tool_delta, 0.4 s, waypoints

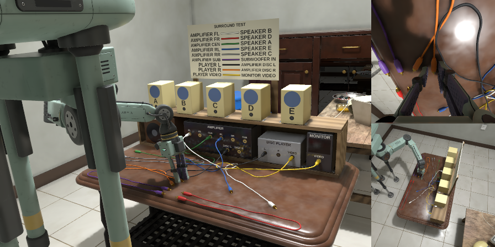R -62 540 1150, 17 98 -14, 64 0 77, 22. Base. Camera 562, -2 28 96, 100 8 0

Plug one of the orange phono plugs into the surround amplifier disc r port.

R513500497500500500501 B500500500
